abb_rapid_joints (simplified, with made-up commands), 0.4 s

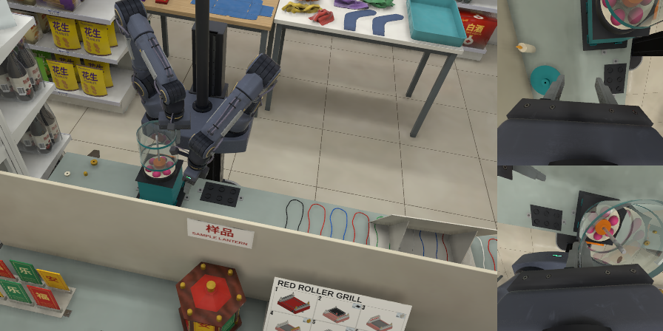R joints -56 22 -17 113 -10 60 31, 318 -16 321, -1 0 -100, 25 -97 0, 3. L joints -8 35 10 99 -17 53 -72, 457 75 252, -4 -20 -98, -98 18 1, 60. Torso joints 582. Base. Camera 1426 352 1457, -68 -5 -74, -16 98 8
T_ROB_R: MoveAbsJ [-56.4,22.0,-17.3,112.8,-10.0,59.6,31.4], v10, fine, tool0;
T_ROB_R: g_MoveTo 3.3;
T_ROB_L: MoveAbsJ [-7.8,35.0,10.3,98.5,-16.8,52.9,-72.3], v10, fine, tool0;
T_ROB_L: g_MoveTo 59.6;
Set_torso [581.6];
Set_base [0.0,0.0,0.0];

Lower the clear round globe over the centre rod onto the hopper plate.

T_ROB_R: MoveAbsJ [-54.9,25.8,-17.3,116.0,-10.3,52.6,31.4], v100, fine, tool0;
T_ROB_R: g_MoveTo 0.2;
